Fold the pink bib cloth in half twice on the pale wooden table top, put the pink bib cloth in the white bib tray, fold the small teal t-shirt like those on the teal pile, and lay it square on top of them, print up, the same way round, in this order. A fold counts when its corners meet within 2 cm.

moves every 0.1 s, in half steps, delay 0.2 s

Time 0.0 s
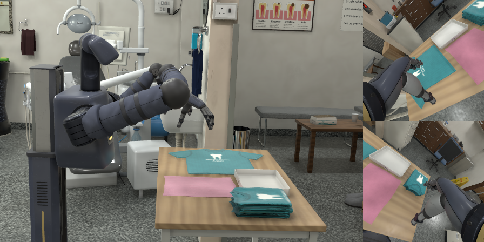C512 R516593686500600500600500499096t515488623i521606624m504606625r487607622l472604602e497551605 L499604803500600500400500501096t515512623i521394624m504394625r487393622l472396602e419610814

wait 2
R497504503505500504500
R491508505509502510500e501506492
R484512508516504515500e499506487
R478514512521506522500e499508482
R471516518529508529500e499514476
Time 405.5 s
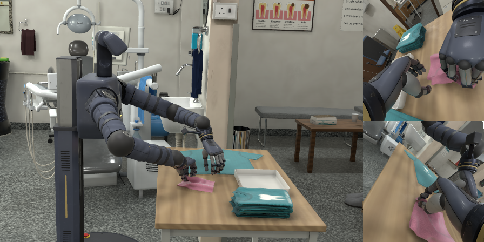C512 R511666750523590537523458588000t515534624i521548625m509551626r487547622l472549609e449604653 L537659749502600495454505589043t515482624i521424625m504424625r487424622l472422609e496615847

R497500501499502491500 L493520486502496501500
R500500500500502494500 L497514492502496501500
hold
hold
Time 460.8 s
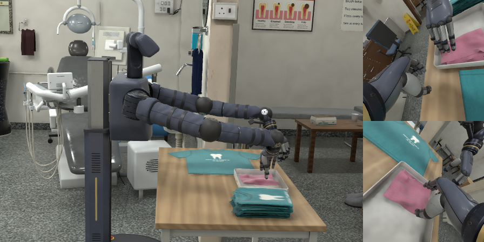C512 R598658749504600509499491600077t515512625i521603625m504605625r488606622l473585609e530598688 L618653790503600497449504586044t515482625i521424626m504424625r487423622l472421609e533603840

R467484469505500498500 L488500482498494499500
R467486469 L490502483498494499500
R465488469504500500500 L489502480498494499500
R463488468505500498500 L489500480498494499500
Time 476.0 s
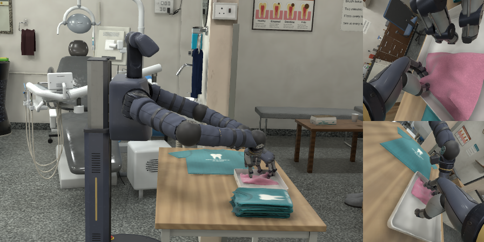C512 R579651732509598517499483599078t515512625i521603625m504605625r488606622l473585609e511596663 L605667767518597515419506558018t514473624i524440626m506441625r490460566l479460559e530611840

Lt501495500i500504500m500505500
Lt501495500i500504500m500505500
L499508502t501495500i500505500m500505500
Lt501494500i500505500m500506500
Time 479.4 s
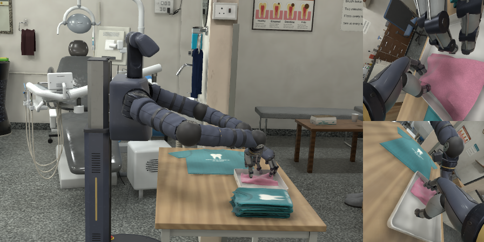C512 R579651732509598517499483599078t515512625i521603625m504605625r488606622l473585609e511596663 L604664766517597515419505558035t515478624i524428625m506428625r490459564l479461559e531610839

Lm500501500r500500501
Lr500501501
L500498500
L500492500
L500486500
L499480502
L500476500
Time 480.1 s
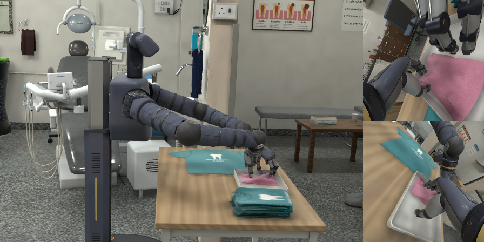C512 R579651732509598517499483599078t515512625i521603625m504605625r488606622l473585609e511596663 L604663766517597515419505558034t515477624i524429625m506429625r490460566l478461560e531609839

L501478498497504501500e504486506
L503484497496510505500e504484506
L510490491493518506500
L516492483493522508500
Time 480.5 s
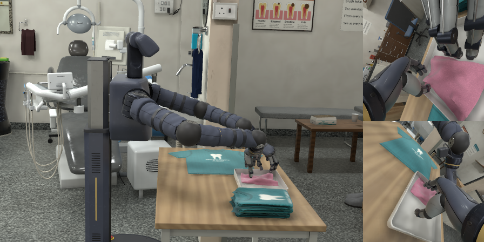C512 R579651732509598517499483599078t515512625i521603625m504605625r488606622l473585609e511596663 L604658765517598514420505560034t515477624i524429625m506429625r490460566l478461560e532606840

L518494477493520508500
L519494473491516505500
L517498479494512504500
L512500486497508503500e499490476
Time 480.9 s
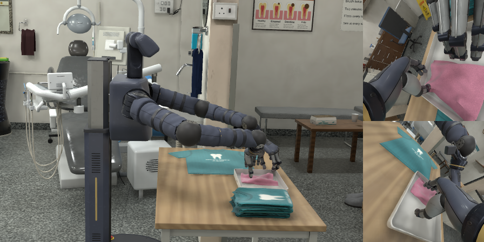C512 R579651732509598517499483599078t515512625i521603625m504605625r488606622l473585609e511596663 L607656761513599506430505571034t515477624i524429625m506429625r490460566l478461560e532605835

L506500491497504501500
hold
hold
hold
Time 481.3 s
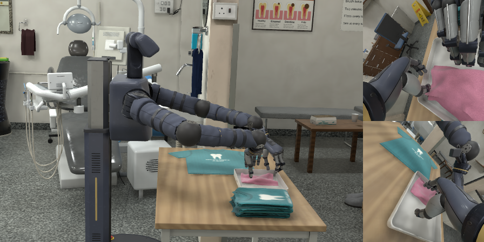C512 R579651732509598517499483599078t515512625i521603625m504605625r488606622l473585609e511596663 L610657758511599503434505575034t515477624i524429625m506429625r490460566l478461560e532604831

L501496509500502500500
L503492519e504490517
L506488528497502501500
L505486535497502503500
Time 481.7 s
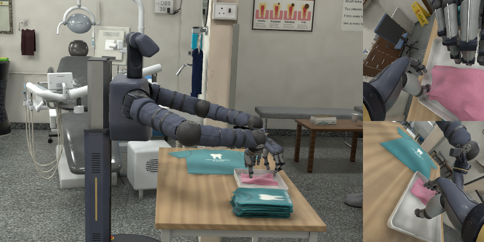C512 R579651732509598517499483599078t515512625i521603625m504605625r488606622l473585609e510596663 L610656760511599503434505575034t515477624i524429625m506429625r490460566l478461560e533603833

L505488541496504505500e501492535
L506490548496504505500e502490538
L507494552496504505500
L507498551494506504500
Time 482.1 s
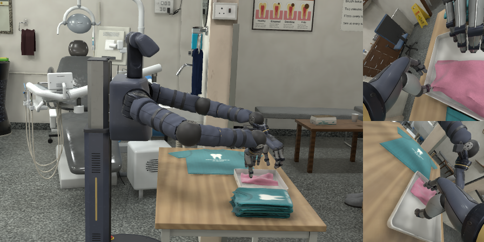C512 R579651732509598517499483599078t515512625i521603625m504605625r488606622l473585609e511596663 L611653769508600500436506577034t515477624i524429625m506429625r490460566l478461560e533602840

L507500546494506504500
L505502541496504505500
L505502530497502503500
L502500520
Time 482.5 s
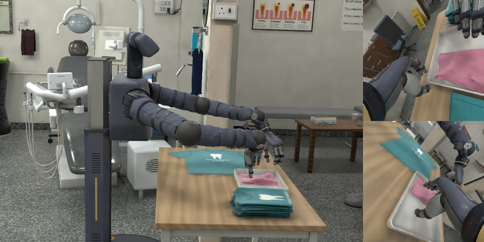C512 R579651732509598517499483599078t515512625i521603625m504605625r488606622l473585609e511596663 L612653779505600496439507579034t515477624i524429625m506429625r490460566l478461560e532603847

L502500512
hold
hold
hold
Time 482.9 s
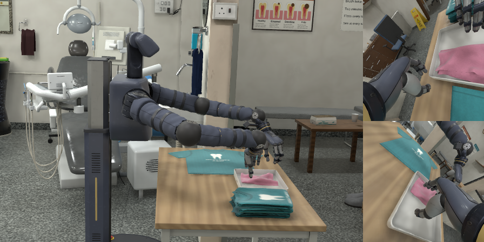C512 R579651732509598517499483599078t515512625i521603625m504605625r488606622l473585609e511596663 L613653782505600495439507579034t515477624i524429625m506429625r490460566l478461560e532604848

L501500509499502502500
L501500518499504502500
L503500529502506501500
L504500538502508501500
L505502545502508501500
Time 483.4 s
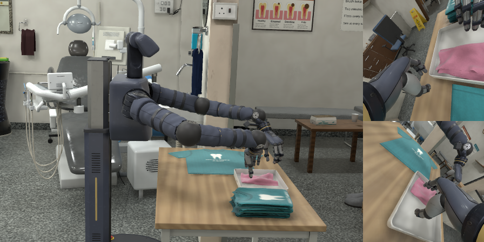C512 R579651732509598517499483599078t515512625i521603625m504605625r488606622l473585609e511596663 L613653784504600495441507580034t515477624i524429625m506429625r490460566l478461560e532604849

L508506549502510501500
L508512549500512500500
L507518546500510500500
L508522540500508500500
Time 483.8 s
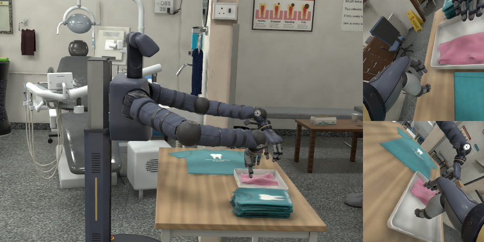C512 R579651732509598517499483599078t515512625i521603625m504605625r488606622l473585609e511596663 L615654794503600496447505584034t515477624i524429625m506429625r490460566l478461560e531605852

L506524533500508500500
L505522524500508500500
L504516517
L501508507
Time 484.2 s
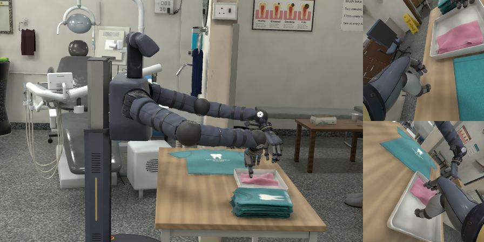C512 R579651732509598517499483599078t515512625i521603625m504605625r488606622l473585609e511596663 L616659802503600495452506588034t515477624i524429625m506429625r490460566l478461560e531606850

hold
hold
R500500506t500496499i500497500m500495500r500496500l500504500
R498500514499500502500i500489500m500487500r500489500
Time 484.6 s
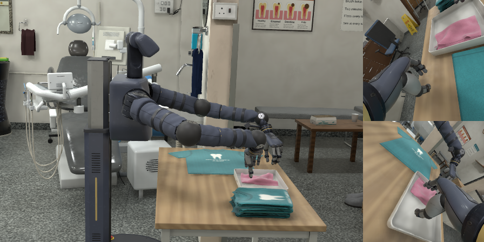C512 R579651732509598517499483599078t515512625i521603625m504605625r488606622l473585609e511596663 L616661804503600495453506588034t515477624i524429625m506429625r490460566l478461560e531606849

R499500523497500501500r500489500
R500502532496500500500t500498500m500487500r500489500
R500502537495500502500i500494499m500495500r500490500
R499502539495500502500i500495500m500495500r500496500
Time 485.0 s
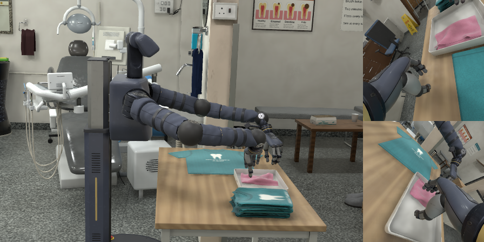C512 R579652736508599515499485599069t515508624i521592625m504592625r488594622l473589609e513595665 L616661804503600495453506588034t515477624i524429625m506429625r490460566l478461560e531606849

R499504539495500502500t500503500i500499500m500500501r500496500
R498506536495500502500t500509500i500498500m500498500
R499506534495500502500t500500501i500499500m500498500
R498508532495500502500t500497500
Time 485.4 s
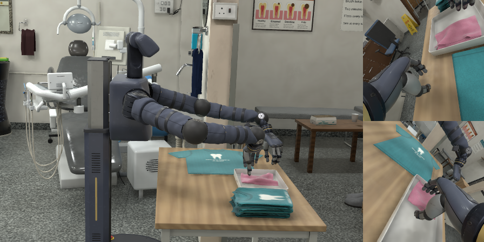C512 R579653745506599511499489599063t515510624i521588625m504588626r488587622l473589609e517595669 L617661804503600495453506588034t515477624i524429625m506429625r490460566l478461560e531606849

R499512530496500500500t500495500
R498516532496500500500
R499524530495502502500
R498530527495502502500
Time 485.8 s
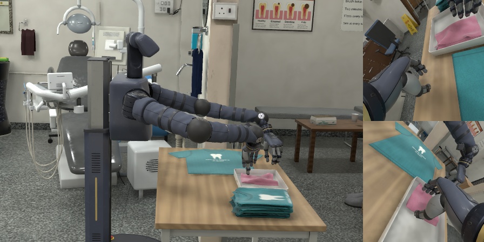C512 R578656751505600507499493600064t515507624i521586625m504586625r488587622l473589609e521595673 L616661804503600495453506588034t515477624i524429625m506429625r490460566l478461560e531606849

R499534519496502500500
R499532513496502500500
R500530506
R499528502
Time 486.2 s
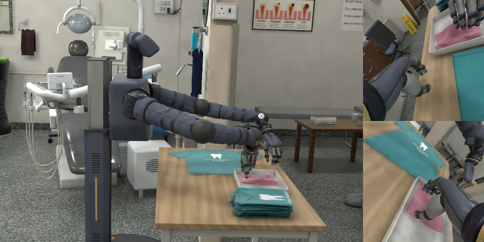C512 R578663756503600503501497600064t515507624i521586625m504586625r488587622l473589609e524597677 L617661804503600495453506588034t515477624i524429625m506429625r490460566l478461560e531606849

R500522500
R500514500
R500506500
hold
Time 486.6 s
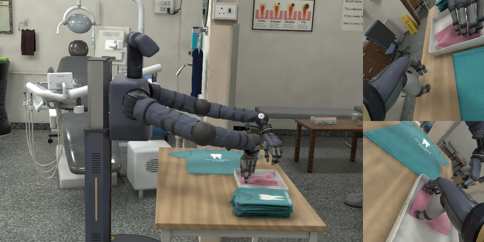C512 R578667756503600503501497600064t515507624i521586625m504586625r488587622l473589609e524599679 L616661804503600495453506588034t515477624i524429625m506429625r490460566l478461560e531606849

hold
R498504499502500501500
R498504499504500500500
hold
hold
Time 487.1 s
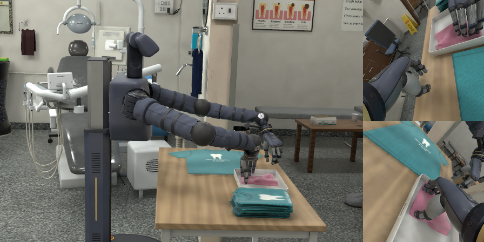C512 R578667756504600504501496600065t515507624i521586625m504586625r488587622l473589609e524600678 L616661804503600495453506588034t515477624i524429625m506429625r490460566l478461560e531606849

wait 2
Ri500507500m500510500r500510500
Ri500501501m500515500r500512499
Ri500501501m500515500r500511499
Ri500501501m500511500r500508500
hold
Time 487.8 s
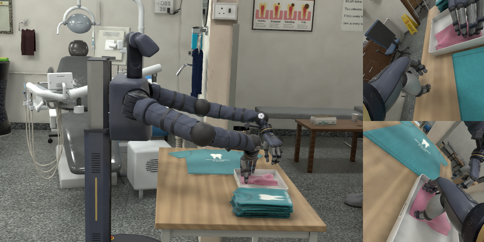C512 R578667756504600504501496600072t515507624i521590626m504597625r488596622l473589609e524600678 L616661804503600495453506588034t515477624i524429625m506429625r490460566l478461560e531606849

Ri500504500r500504500
Rt501501500i500504500r500503500
Ri500504500r500503500
Ri500504500
Ri500505499
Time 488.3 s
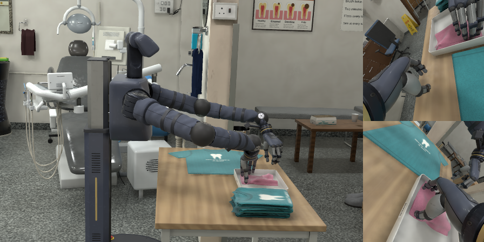C512 R578667756504600504501496600079t515507624i521596627m504605625r488606622l473589609e524600678 L616661804503600495453506588034t515477624i524429625m506429625r490460566l478461560e531606849

Ri500506499
Ri500506499
Ri500504499
Ri500503499
hold
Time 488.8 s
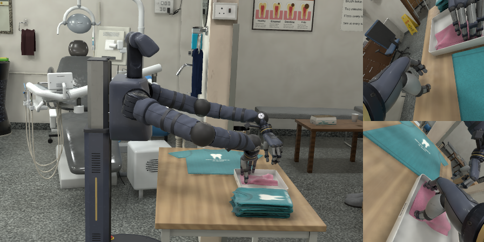C512 R578667756504600504501496600081t515507624i521602626m504605625r488606622l473589609e524600678 L616661804503600495453506588034t515477624i524429625m506429625r490460566l478461560e531606849

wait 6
R500498500 L502494496
R500490500 L502488490
R500478500e502482496 L500482483
R498470499 L497478475
